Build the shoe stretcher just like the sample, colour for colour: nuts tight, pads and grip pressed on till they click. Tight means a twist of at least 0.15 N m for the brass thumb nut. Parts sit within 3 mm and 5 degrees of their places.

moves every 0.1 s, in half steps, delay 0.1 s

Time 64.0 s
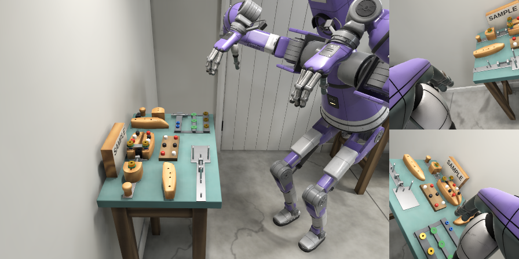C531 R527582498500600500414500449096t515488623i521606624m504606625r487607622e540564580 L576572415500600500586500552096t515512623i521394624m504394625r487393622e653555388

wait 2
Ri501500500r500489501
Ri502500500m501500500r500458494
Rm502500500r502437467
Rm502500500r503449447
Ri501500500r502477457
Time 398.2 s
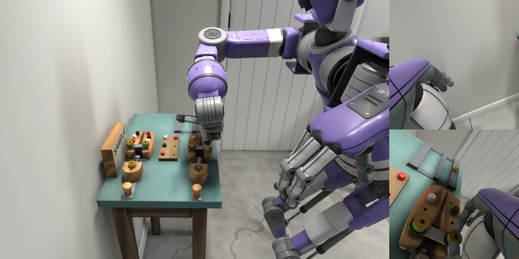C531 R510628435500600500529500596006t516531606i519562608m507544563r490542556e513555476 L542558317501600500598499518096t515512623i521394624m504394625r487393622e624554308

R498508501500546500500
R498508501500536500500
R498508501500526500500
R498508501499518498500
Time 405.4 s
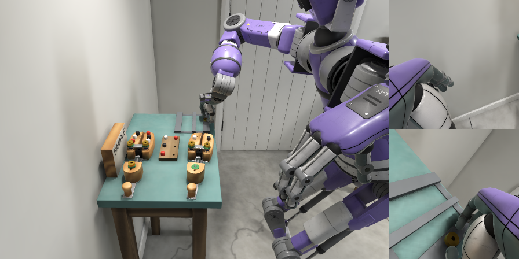C531 R511637497500600500462500593017t517524606i517570608m507543574r490541566e540553535 L542558317501600500598499518096t515512623i521394624m504394625r487393622e624554308

R500510500e497504497
R500508500
hold
hold
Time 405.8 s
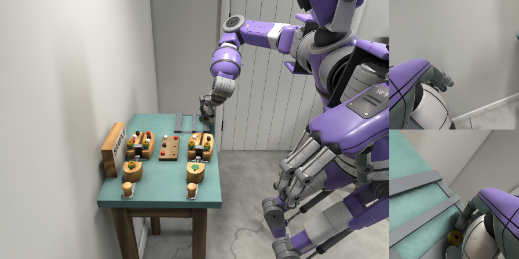C531 R510639497500600500463500593017t517524606i517569608m507543574r490541566e540554535 L542558317501600500598499518096t515512623i521394624m504394625r487393622e624554308

Rt500501500i500498499
Rt501505500i501495499
Ri501495500
Ri501495500
Rt500502500i500495500
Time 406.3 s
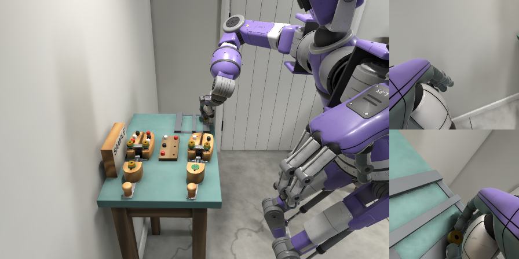C531 R511639497500600500463500593010t518529606i518564608m507543574r490541566e540554535 L542558317501600500598499518096t515512623i521394624m504394625r487393622e624554308

Ri500495500
Rt500502500i500495500
Rt500499499i500499499
Rt500502498i500498498m500500499r500500499
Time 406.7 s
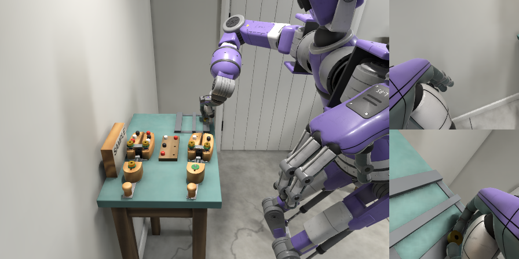C531 R511639497500600500463500593008t517529606i518561608m507543574r490541566e540554535 L542558317501600500598499518096t515512623i521394624m504394625r487393622e624554308

Rt501505498i501496497m500500497r500500497
hold
R500490500t500505499i501494498m500500497r500500497
R500474500t500505498i501493498m500500497r500500497
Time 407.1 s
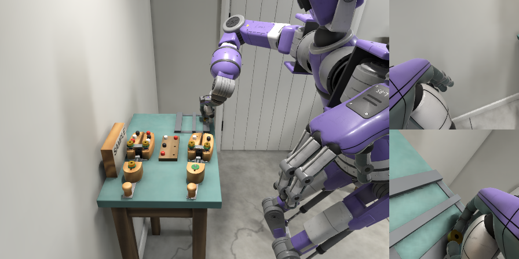C531 R511638497500600500462500593006t518531606i518561607m507543571r490541563e540554535 L542558317501600500598499518096t515512623i521394624m504394625r487393622e624554308

R499464481500486500500m500500497
R493462453500468500500m500500497r500501497
R489470428500452500500
R487478412500440500500m500500497r500501497
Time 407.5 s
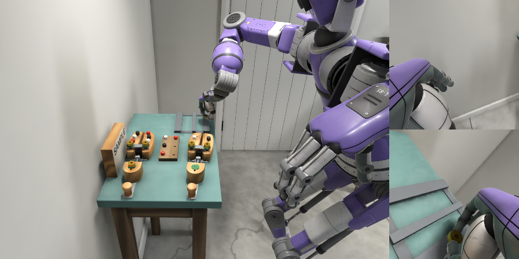C531 R509631488500600500444500583005t518532606i518561608m507543567r490541559e538550533 L542558317501600500598499518096t515512623i521394624m504394625r487393622e624554308

R488486405500434500500e458480457
R488486403500434500500
R488486403500434500500m500501498r500501498
R488486403498434501500
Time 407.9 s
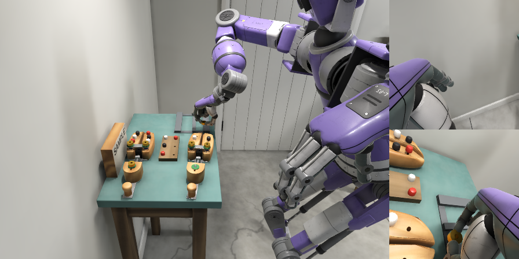C531 R507628468500600501412500547006t518532606i518561608m507544565r490542557e529547523 L542558317501600500598499518096t515512623i521394624m504394625r487393622e624554308

R488486403498434501500
R488484403498434501500
R488484403500434500500e478474464
R486484404499434498500e481472460
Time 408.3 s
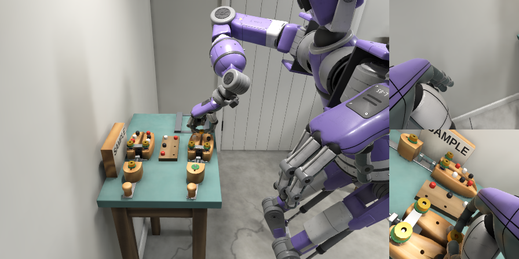C531 R504625447500600501400500499006t518532606i518561608m507544563r490543556e524543514 L542558317501600500598499518096t515512623i521394624m504394625r487393622e624554308

R487484406497434499500e485474459
R487486406497436499500
R486486404498434501500
R486484404498434501500
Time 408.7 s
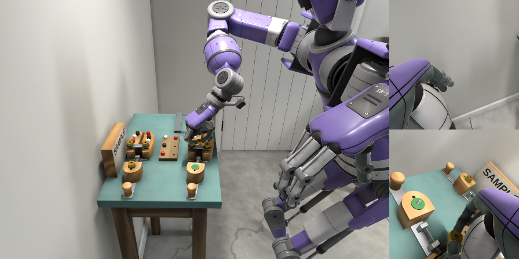C531 R501622427500600501412501453006t518532606i518561608m507544563r490543556e520537504 L542558317501600500598499518096t515512623i521394624m504394625r487393622e625554308

R489494411497440499500e486480445
R490508424497448499500e486488445
R492524449497464499500e487506460
R493532479
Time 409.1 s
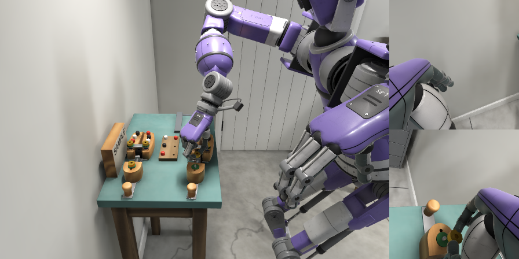C531 R499623410500600501436501423006t518532606i518561608m507544563r490543556e517534493 L542558317501600500598499518096t515512623i521394624m504394625r487393622e625554308

R497528497
R498510501498500501500t500503499i502492496m500501499
hold
hold
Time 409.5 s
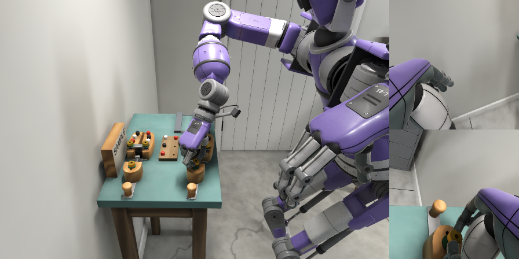C531 R499626410500600500437500422007t518531607i519561608m507545563r490543556e516538493 L542558317501600500598499518096t515512623i521394624m504394625r487393622e624554308

hold
R498502501
R496502502
R496504502
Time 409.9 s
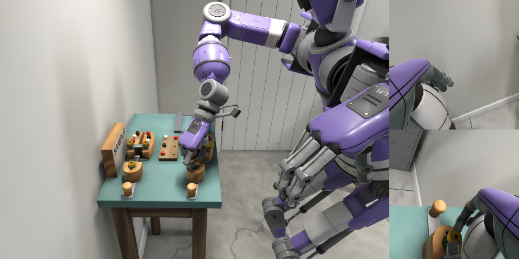C531 R499627410500600500437500422007t518531607i519561608m507545562r490543556e516538493 L542558317501600500598499518096t515512623i521394624m504394625r487393622e624554308

R498506501
R498510501
R498510501
R500506500
